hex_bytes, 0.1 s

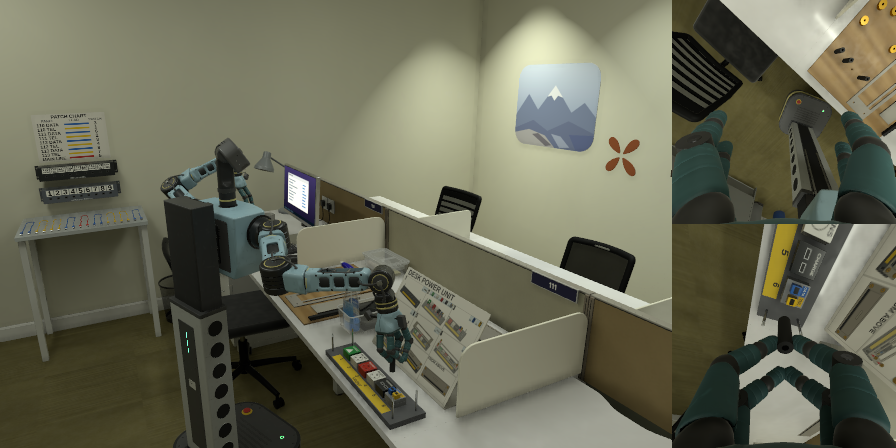R 151 737 1204, 18 97 -17, 72 -2 69, 9, tips 18 -11 131, 19 14 131, -19 6 128, -19 -5 128. L -447 545 2165, 0 100 1, 91 0 -41, 112, tips 19 66 131, 19 -66 131, -19 -66 131, -19 66 131. Base. Camera 1672, -1 28 96, 100 2 0

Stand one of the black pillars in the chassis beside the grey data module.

7D27C585D800800800FFF800800800800800800800800800800800800800800800800800800000800800800800800800800800800800800800800800800
